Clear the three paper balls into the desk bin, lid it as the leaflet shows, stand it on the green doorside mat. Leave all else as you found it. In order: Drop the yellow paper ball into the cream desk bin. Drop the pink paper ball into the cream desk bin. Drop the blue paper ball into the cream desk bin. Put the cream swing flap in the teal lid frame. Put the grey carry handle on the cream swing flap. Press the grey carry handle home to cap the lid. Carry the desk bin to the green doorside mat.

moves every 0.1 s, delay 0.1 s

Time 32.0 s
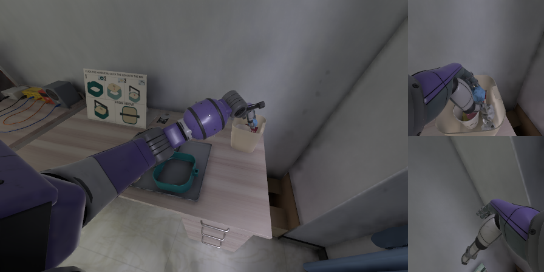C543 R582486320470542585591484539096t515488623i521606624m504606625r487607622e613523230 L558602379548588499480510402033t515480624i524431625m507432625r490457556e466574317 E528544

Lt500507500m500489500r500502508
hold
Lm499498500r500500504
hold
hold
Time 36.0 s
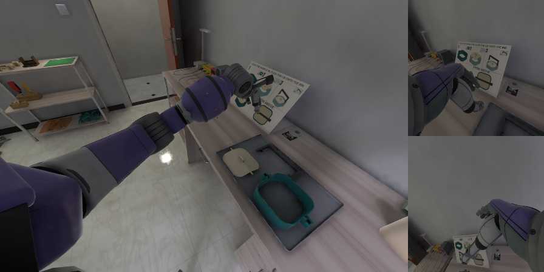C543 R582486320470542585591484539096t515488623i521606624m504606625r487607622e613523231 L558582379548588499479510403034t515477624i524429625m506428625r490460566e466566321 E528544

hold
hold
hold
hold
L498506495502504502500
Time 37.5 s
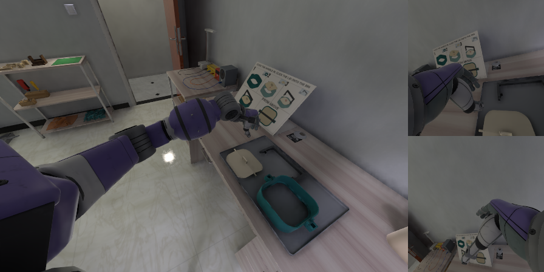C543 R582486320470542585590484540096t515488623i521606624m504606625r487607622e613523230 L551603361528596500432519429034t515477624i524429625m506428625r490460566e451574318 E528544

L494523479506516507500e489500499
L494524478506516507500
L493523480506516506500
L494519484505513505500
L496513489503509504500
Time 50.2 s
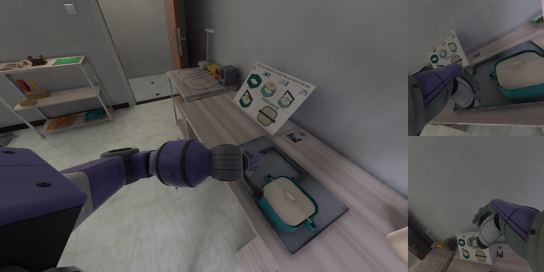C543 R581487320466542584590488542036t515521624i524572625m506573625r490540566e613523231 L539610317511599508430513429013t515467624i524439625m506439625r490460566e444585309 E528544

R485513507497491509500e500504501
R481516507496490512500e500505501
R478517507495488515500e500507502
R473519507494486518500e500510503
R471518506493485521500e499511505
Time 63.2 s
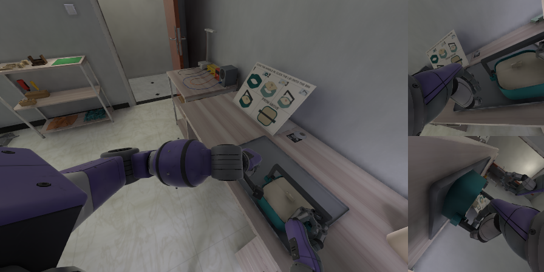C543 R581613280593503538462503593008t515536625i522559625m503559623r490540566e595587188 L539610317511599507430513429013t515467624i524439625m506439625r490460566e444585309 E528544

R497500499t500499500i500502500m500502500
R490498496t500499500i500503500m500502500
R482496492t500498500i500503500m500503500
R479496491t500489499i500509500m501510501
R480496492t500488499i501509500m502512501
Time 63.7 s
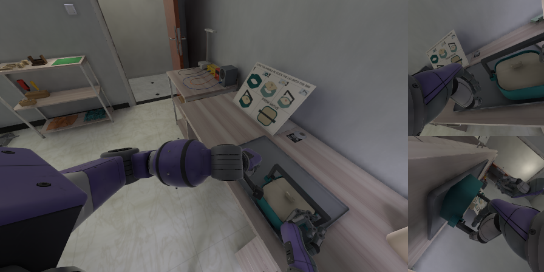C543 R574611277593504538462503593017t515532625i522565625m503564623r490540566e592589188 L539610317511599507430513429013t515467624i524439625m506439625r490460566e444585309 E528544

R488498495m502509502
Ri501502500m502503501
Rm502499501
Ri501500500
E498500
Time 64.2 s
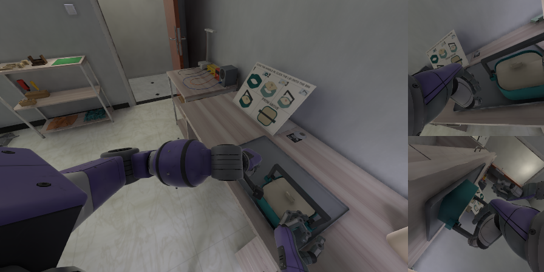C543 R571611276593503538462503593034t515522624i523571625m506572625r490540566e590591188 L539610317511599507430513429013t515467624i524439625m506439625r490460566e444585309 E528544

E484499
E457498
E423496
E390493
E367492
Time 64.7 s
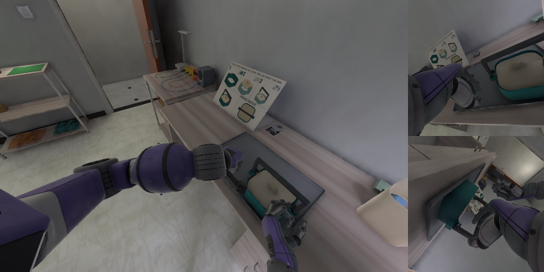C542 R553611297575503566434503575034t515522624i524571625m506571625r490540566e600591220 L509610325508599511458513410013t515467624i524439625m506439625r490460566e422585286 E509543

E356491
E356491
E370492
E396493
E431495
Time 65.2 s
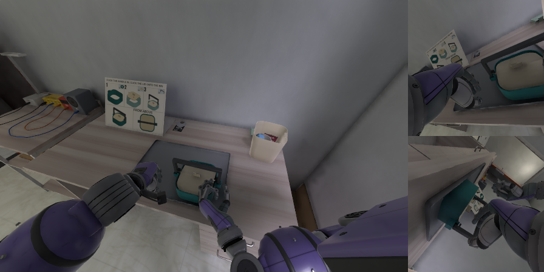C540 R503612315519503598402503519034t515522624i524571625m506571625r490540566e587592283 L451611311500599513521513403013t515467624i524439625m506439625r490460566e406586227 E471540

hold
hold
hold
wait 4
Rt500499501i500503501m500501500
Rt500491502i500512502m500507501r500499506
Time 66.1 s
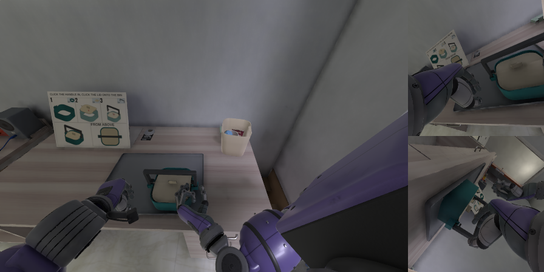C539 R493612315507503600400503506034t515522624i524572625m506571625r490540566e580592294 L442611304498599513533513407013t515467624i524439625m506439625r490460566e407586215 E464540

Rt500479502i499523502m499518502r499503528
Rt500471499i497525500m498528501r498531551
Rt500475497i497521497m498527499r498559547
Ri498512497r499556524
Rr500531505
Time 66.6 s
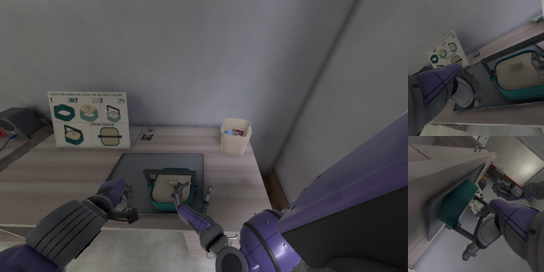C539 R493612315507503600400503506096t515490624i521604625m504604626r488591624e580592294 L442611304498599513533513407013t515467624i524439625m506439625r490460566e407586215 E464540

Rr500515498
Rr500509498
R499497500e502500495 L500497501e504502499
R499490500e506497485 L500490501e511503497
R499482500e509491477 L499481501501500500500e517499495
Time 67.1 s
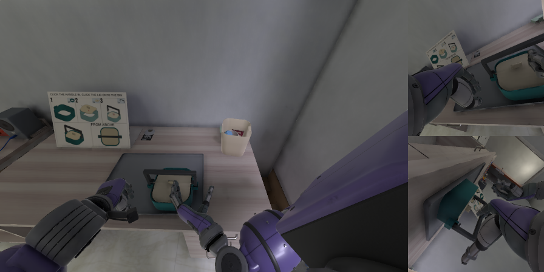C539 R492611315507503600400503507096t515488623i521606624m504606626r488607621e581593291 L441611305498599513533513406013t515467624i524439625m506439625r490460566e409588215 E464540

R500476501501500501500e510486475 L499475500e518493495
R500471501e509483475 L499470501501500501500e517489498
R500473500e507482479 L500473501e515485498
R500477500e504481482 L500477500e513483497
R500480500e503481484 L500480500e512482495
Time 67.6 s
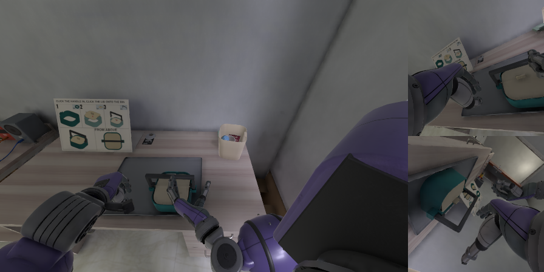C539 R489610320507503600400502507096t515488623i521606624m504606626r488607621e582597283 L438609309497599515533515407013t515467624i524439625m506439625r490460566e415594217 E464540

R500480500e503482484 L500480500e512481495
R500479500e503482482 L500479500e513481495
R500481500e503483479 L501481499e515482494
R501485499e503484477 L501486499e517483492
R501493498499500499500e502487475 L501494499499500499500e518485491
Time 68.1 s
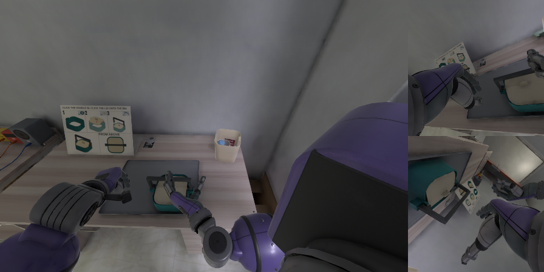C539 R485613326507502600400502507096t515488623i521606624m504606626r488607621e579601279 L434611315497599514533514407013t515467624i524439625m506439625r490460566e417597221 E464540

R501500498e501495478 L501501499e515495494
R501504499499500499500e501500488 L500504499
L501503499499500500500
hold
hold
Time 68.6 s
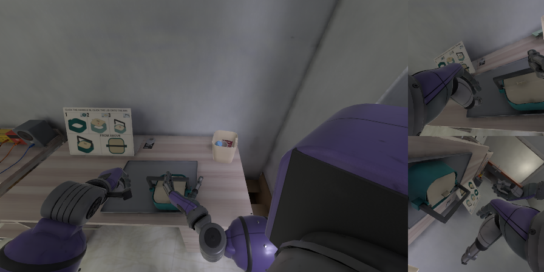C539 R483616328507504600400503507096t515488623i521606624m504606626r488607621e578602276 L433615317498599513533512406013t515467624i524439625m506439625r490460566e420599221 E464540

R498498503497503503500t500508502i500497501m500497500r500495500 L489499496500497500500
R497497506494506506500t500513501i500491501m500491499r500490500 L477499491500494500500
R496496508492508509500t500515501i500489501m500489500r500487500 L466499486501491500500
R495496510490510511500t500511500i500488500m500488500r500487500 L460499483500489500500
R495496511489511512500t500511500i500489500m500488500r500487500 L456499482500488500500
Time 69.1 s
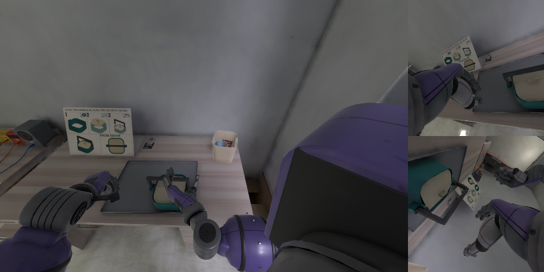C539 R482616331517517597402492518075t515504625i521593626m504595625r488593621e572606273 L419615312497599513544513411013t515467624i524439625m506439625r490460566e416598215 E464540

R495497511489511511500t500512500i500489500m500488500r500487500 L459500483500489500500
R495497511489511511500t500512500i500489500m500488500r500488500 L466500486500491501500
R494497511489511511500t500510500i500489500m500488500r500489500 L477499490500494501500
R494497511489511512500t500500499i500499500m500499500r500497500 L488499495500496500500
R494498511489511512500t500506499i500497499m500498499r500497500
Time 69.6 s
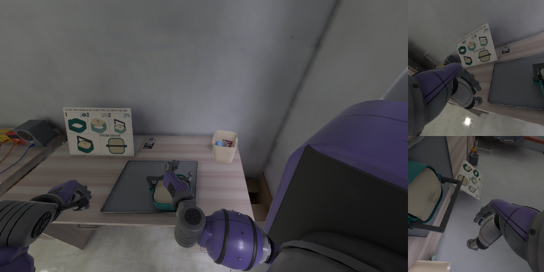C539 R480615337530541586411478541044t515518624i521577626m504577625r488576621e559611270 L404615306495599512556513418013t515467624i524439625m506439625r490460566e413597209 E464540

R494498510489511511500t500502500i500496500m500496500 L500500500
R493498510489511511500t500503500i500496500m500497500e473505502
R492499510489511511500t500508499i500493500m500496500e476502512
R491500510489511511500t500499500i500499500m499500500e478500515
R491500508490511511500t500505499i500496499m500498499e480498517
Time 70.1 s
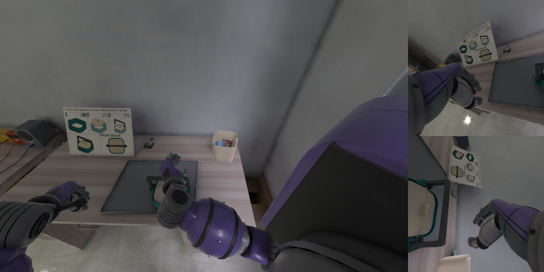C539 R476616341535564569427472563034t515524624i521572625m504574625r488574621e546613273 L404615305495599512557513419013t515467624i524439625m506439625r490460566e413597209 E464540

R491501507489511512500t500496501i500502500m500499500e483497520
R491502506489511512500e484495522
R491502506489511511500e485494523
R491502504489510511500e487493521
R491503503489510511500e488493520
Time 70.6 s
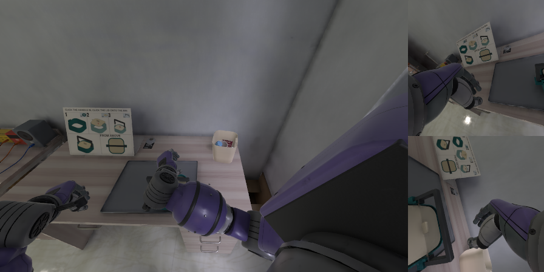C539 R471618344530584545450474583038t515520625i521573625m504573625r488574621e538610284 L404615305495599512557513419013t515467624i524439625m506439625r490460566e413597209 E464540

R491503502489511511500e487494516
R491504502489511511500e485497505
R491503501489511512500
R491504500489511512500
R492505499489511511500
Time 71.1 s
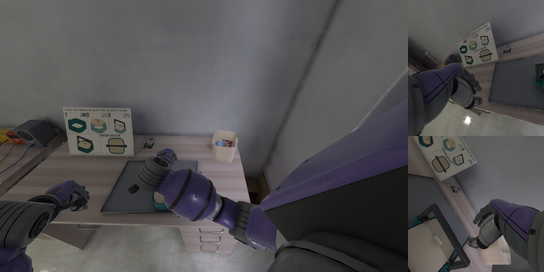C539 R466621344519595524471482594038t515520625i521573625m504573625r488574621e530609286 L404615305495599512557513419013t515467624i524439625m506439625r490460566e413597209 E464540

R492505499489511511500
R493504499489511511500
R493505499490510511500
R494504499492508509500
R496503499494506506500e497499502
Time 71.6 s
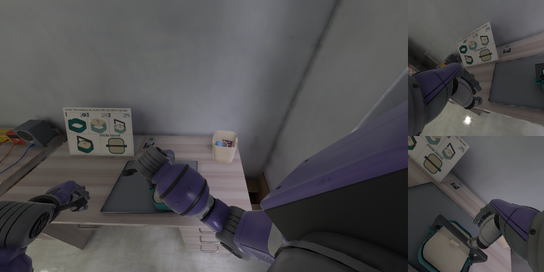C539 R462623342502600503491497600038t515520625i521573625m504573625r488574621e522608282 L404615305495599512557513419013t515467624i524439625m506439625r490460566e413597209 E464540

R498501499497503503500e501499505
hold
hold
hold
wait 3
R501508499500502500500t500506500i500495500m500496500r500496500e506500503
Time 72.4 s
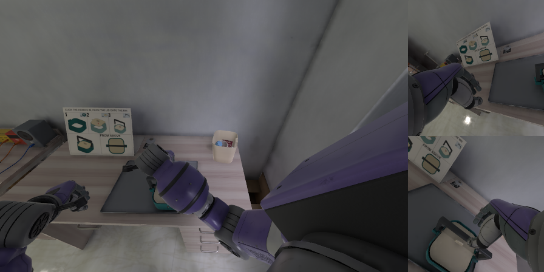C539 R461624342500600500494500600038t515520625i521573625m504573625r488574621e522608283 L404615305495599512557513419013t515467624i524439625m506439625r490460566e413597209 E464540

R501516499e512500506
R501520499500502500500t500506500i500495500m500495500r500496500e514500508
R500519499t500505500i500495500m500495500r500496500e513500508
R500517500t500505500i500495500r499496500e510500507
R500514500t500505500i500495500m500495500r499496500e508500505
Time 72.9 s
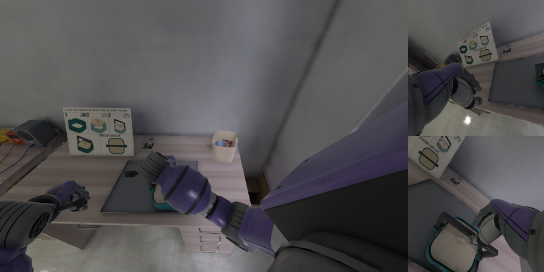C539 R461632341500600500497500600023t515528625i521566625m504567625r488568621e528608287 L404615305495599512557513418013t515467624i524439625m506439625r490460566e413597209 E464540

R500508500t500504500i500495500m500495500r500496500e505500503
Rt500499500i500495500m500495500r500496500
Ri500495500m500495500r500496500
Rm500495500r500496500
Ri501500500m500495500r500496500
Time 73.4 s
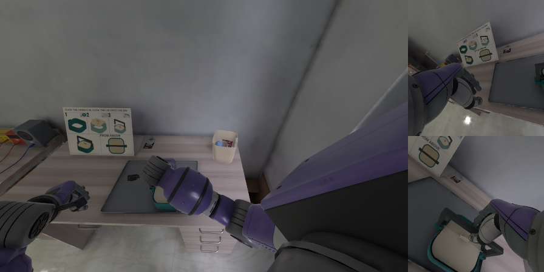C539 R461635341500600500497500600015t515529625i521559626m504559625r487561621e529608288 L404615305495599512557513419013t515467624i524439625m506439625r490460566e413597209 E464540

Ri500501500m500495500r500496500
R500501499t500509498i500495498m500499499r500493500
Rt502525492i499486495m500495497r500493500
Rt504537483i499479491m500491494
R500500500t505539481i499478490m501489494r501494497
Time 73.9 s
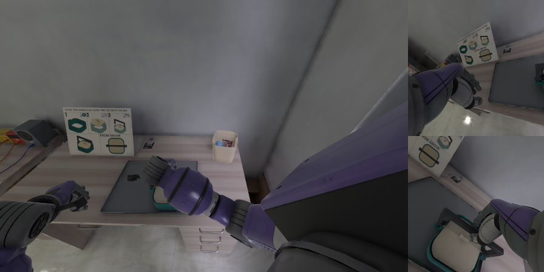C539 R461635341500600500497500600011t516531624i521557625m504557625r487555622e529608288 L404615305495599512557513419013t515467624i524439625m506439625r490460566e413597209 E464540

Ri497477489m501488494r501492497
Rt504538481
Ri499476489m500489495r501494498
hold
hold
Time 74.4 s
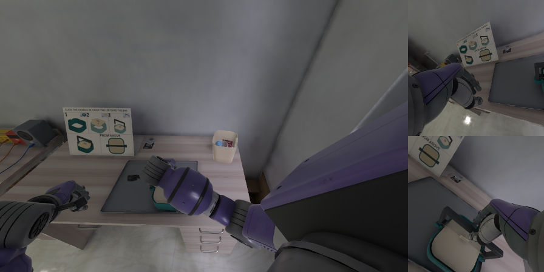C539 R461635341500600500497500600009t517532624i521558625m504556625r487553622e529608288 L404615305495599512557513419013t515467624i524439625m506439625r490460566e413597209 E464540

hold
Rr501494497
hold
Rt502538481
Rr501495498
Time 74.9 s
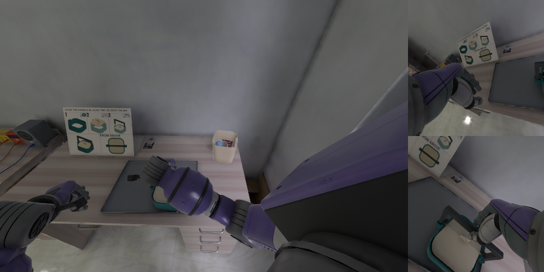C539 R461635341500600500497500600009t516532624i520558625m504556625r487553622e530608288 L404615305495599512557513419013t515467624i524439625m506439625r490460566e413597209 E464540

Rt501538481
Rt500538481
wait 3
R500501500
R500503500e502498504
R500505500e504498506
R500507500e505498507
R500509500e505499506
R501511500e505499505
